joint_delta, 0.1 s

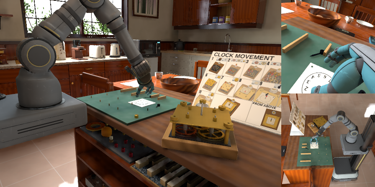R joints 8 37 -9 113 102 40 -94, 530 8 56, 4 52 -85, 100 0 5, 52, tips 12 7 104, 20 72 105, 5 72 105. Torso joints 595. Base. Camera -142 -713 323, 65 71 -26, 74 -67 1

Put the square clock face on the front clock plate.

R500500500499500500500529t500482499i500515500m500518500 B500500500
